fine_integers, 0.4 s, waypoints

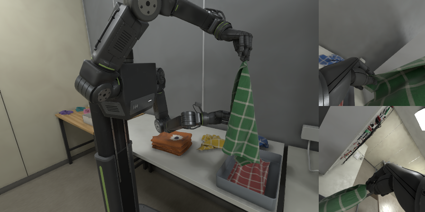R 526 64 557, 21 -17 -96, 90 -35 25, 0, tips 13 37 104, 20 45 106, 4 35 104, -11 39 102, -24 40 92. L 506 137 313, 97 -22 2, -22 -97 1, 0, tips 12 -37 105, 17 -45 106, 1 -41 107, -11 -38 102, -23 -40 91. Base. Camera 527 -567 547, -47 84 -25, 88 47 -6
52551,6448,55670,23886,16125,1148,0,1306,3726,10447,1994,4454,10625,374,3518,10428,-1064,3858,10238,-2351,3962,9168,50572,13719,31330,20754,-2271,21187,0,1170,-3709,10515,1731,-4530,10625,145,-4052,10668,-1054,-3800,10216,-2279,-3972,9135,0,0,0

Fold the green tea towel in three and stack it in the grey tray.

53005,6535,55210,23900,16328,1105,32,1423,5185,9861,1709,3289,10217,391,3379,10350,-1063,3852,10239,-2346,4035,9166,51606,15911,31902,18508,-4749,19697,0,1737,-7018,8786,1629,-2679,9770,484,-2946,10047,-1051,-3850,10210,-2271,-4036,9220,1,3,-1
